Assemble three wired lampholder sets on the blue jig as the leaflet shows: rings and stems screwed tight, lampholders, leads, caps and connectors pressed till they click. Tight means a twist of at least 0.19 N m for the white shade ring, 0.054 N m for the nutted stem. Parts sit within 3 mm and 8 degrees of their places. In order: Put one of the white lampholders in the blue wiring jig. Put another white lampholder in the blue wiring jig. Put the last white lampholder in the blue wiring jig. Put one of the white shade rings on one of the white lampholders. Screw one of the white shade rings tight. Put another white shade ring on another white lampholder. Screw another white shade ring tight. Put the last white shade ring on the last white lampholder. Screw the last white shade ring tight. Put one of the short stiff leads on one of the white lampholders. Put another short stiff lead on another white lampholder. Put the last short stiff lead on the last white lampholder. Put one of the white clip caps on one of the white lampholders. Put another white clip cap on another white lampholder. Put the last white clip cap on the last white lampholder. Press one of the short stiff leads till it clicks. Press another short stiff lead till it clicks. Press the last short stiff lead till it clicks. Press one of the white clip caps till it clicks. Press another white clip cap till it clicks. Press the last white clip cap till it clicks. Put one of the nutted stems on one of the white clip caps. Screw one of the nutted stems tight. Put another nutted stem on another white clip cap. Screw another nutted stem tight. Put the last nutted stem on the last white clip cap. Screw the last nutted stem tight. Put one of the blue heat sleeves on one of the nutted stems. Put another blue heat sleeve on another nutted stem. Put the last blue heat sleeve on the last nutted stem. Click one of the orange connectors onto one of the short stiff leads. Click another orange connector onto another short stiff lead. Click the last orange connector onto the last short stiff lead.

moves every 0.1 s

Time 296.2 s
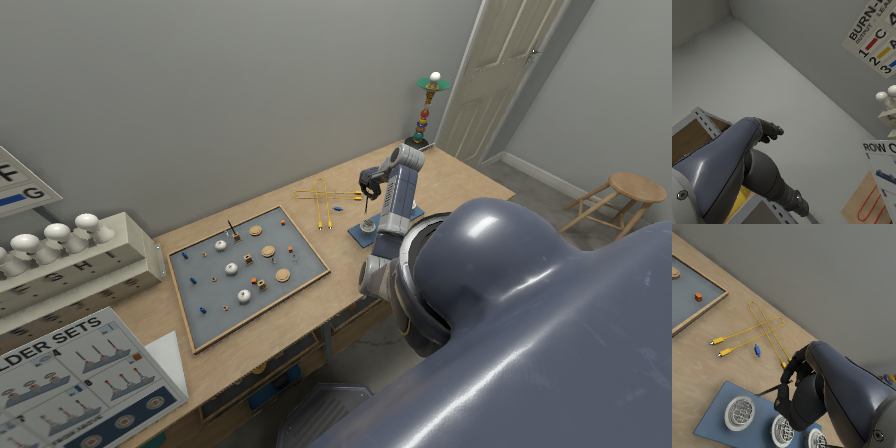C549 R530637402500600500450500586000t518537606i519552608m507545563r490543556l478542551e528621316 L356579217426562475564577499096t515512623i521394624m504394625r487393622l472396602e431625179 E457549

R551498511t503520487i504481484
R545497509
R535497506
R521498504
R509499501t503518489i504482486
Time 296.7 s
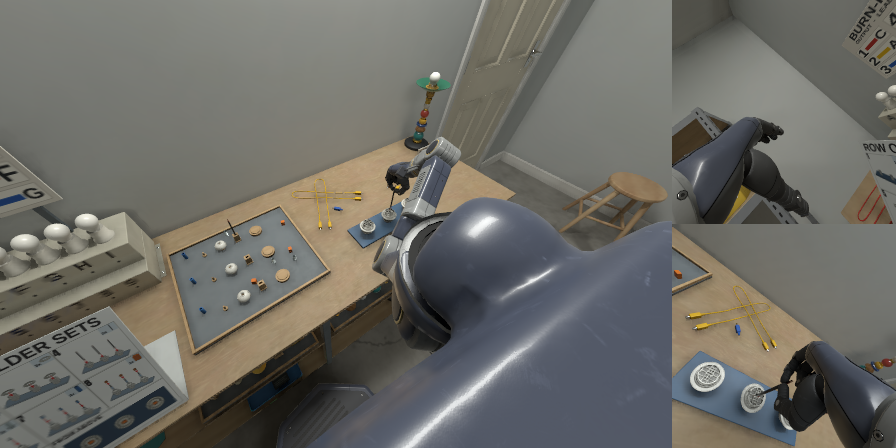C549 R551636407499600500449499586000t518537606i519552608m507545563r490543556l478542551e536615324 L356579217426562475564577499096t515512623i521394624m504394625r487393622l472396602e431625179 E457549

Rt502514492i503486489m500501499r500500499l500500499
Rt501509495i502490492r500501499
Rt501508496i502490493
hold
hold
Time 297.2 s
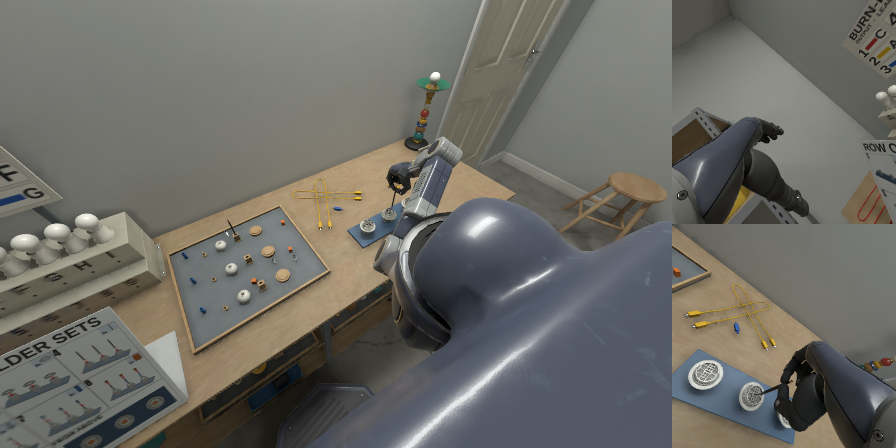C549 R552636407500600501450499586000t518537606i519552608m507546562r490544555l478542550e537615324 L356579217426562475564577499096t515512623i521394624m504394625r487393622l472396602e431625179 E457549

R499499499
R498498498
hold
R500499499
hold
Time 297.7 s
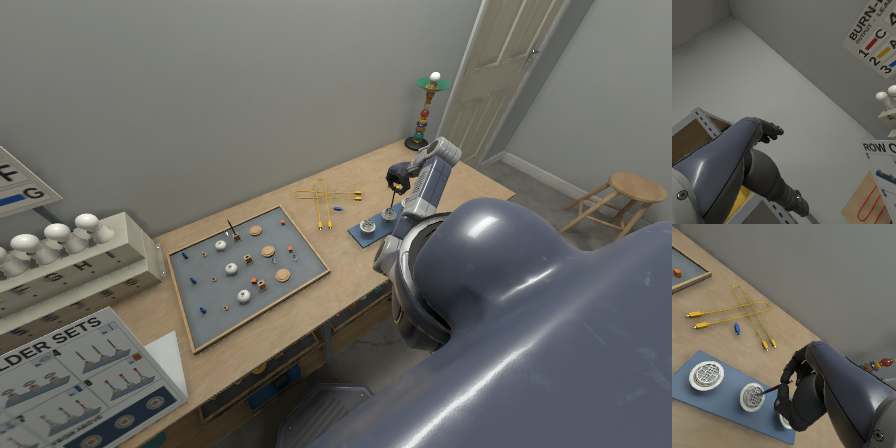C549 R551636407500600501450499586000t518537606i519552608m507546562r490544555l478542550e536615323 L356579217426562475564577499096t515512623i521394624m504394625r487393622l472396602e431625179 E457549

R501500500
R501506503500501500500
R502511506500502500500
R501512504500502500500
R501509500
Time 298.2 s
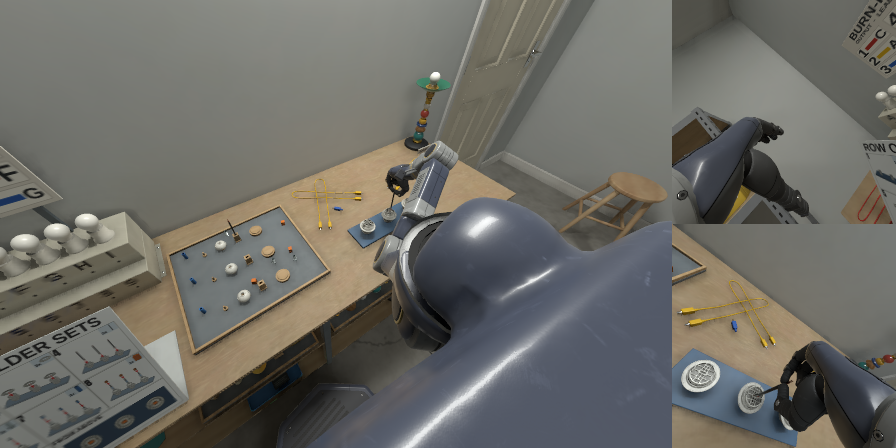C549 R552640409500600501452499588000t517537606i519552608m507546562r490544555l478542550e536615323 L356579217426562475564577499096t515512623i521394624m504394625r487393622l472396602e431625179 E457549

R500507495
R500507491t502511495i502489492m500499501r500499501l500500501
R500508492t503513494i503487491
Rt503515492i503485489
Rt503517491i504484488
